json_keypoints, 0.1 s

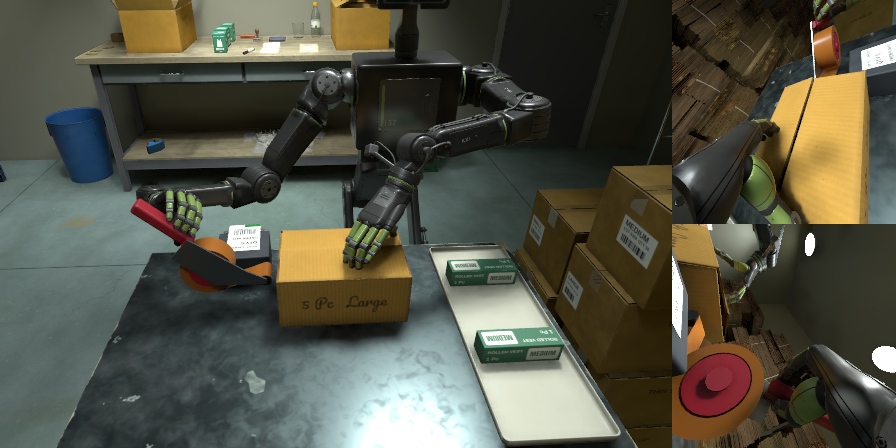R 524 -533 179, 96 18 -21, 3 71 70, 17, tips 13 26 125, 22 57 125, 4 58 125, -12 57 121, -27 56 109. L 530 -157 128, 0 -3 -100, -68 73 -2, 96, tips 13 25 115, 22 -118 116, 4 -120 117, -12 -120 114, -29 -116 93. Base. Camera 1319 -288 680, -85 6 -53, 7 100 0
{"right": {"points": [408.5, -554.3, 203.9, 523.4, -546.3, 165.7, 524.4, -520.3, 191.5], "thumb": [13.3, 26.0, 124.7], "index": [22.3, 56.9, 125.0], "middle": [4.1, 58.4, 125.2], "ring": [-11.9, 57.0, 121.3], "little": [-26.9, 55.8, 109.2]}, "left": {"points": [530.2, -153.4, 247.8, 491.0, -114.4, 126.6, 569.8, -199.4, 129.2], "thumb": [13.4, 25.2, 115.3], "index": [21.6, -118.3, 116.2], "middle": [4.1, -120.3, 116.5], "ring": [-12.4, -119.6, 113.6], "little": [-28.8, -116.0, 93.4]}, "base": [0.0, 0.0, 0.000]}

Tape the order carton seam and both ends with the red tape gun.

{"right": {"points": [409.2, -551.6, 206.0, 524.1, -538.5, 172.2, 524.8, -523.3, 187.4], "thumb": [18.2, 59.0, 112.7], "index": [20.1, 39.5, 117.1], "middle": [4.1, 56.9, 124.7], "ring": [-11.9, 50.0, 118.3], "little": [-27.9, 53.5, 108.5]}, "left": {"points": [530.4, -152.6, 239.9, 489.4, -112.3, 119.7, 568.6, -197.0, 120.2], "thumb": [15.6, 25.3, 115.9], "index": [20.7, -116.7, 116.9], "middle": [4.0, -118.5, 118.3], "ring": [-12.4, -119.7, 113.5], "little": [-28.7, -116.3, 93.4]}, "base": [0.0, -0.1, 0.000]}
